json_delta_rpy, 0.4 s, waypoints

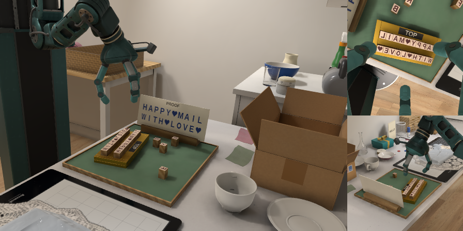R 328 63 160, 25 2 -97, 25 -97 5, 90, tips 0 -54 153, 46 26 153, -46 27 153. Base. Camera 923 -443 399, -60 72 -35, 75 65 8

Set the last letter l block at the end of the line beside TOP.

{"arm": {"position": {"x": 1.4, "y": -3.0, "z": 5.3}, "rotation": {"roll": 0.1, "pitch": -0.8, "yaw": -0.3}, "grip": 0.98, "thumb": {"thumb_x": 0.0, "thumb_y": -29.6, "thumb_z": -0.9}, "index": {"index_x": 26.1, "index_y": 14.8, "index_z": -0.7}, "middle": {"middle_x": -25.9, "middle_y": 14.7, "middle_z": -0.8}}, "base": {"forward": -0.1, "left": 0.0, "turn_left": 0.0}}
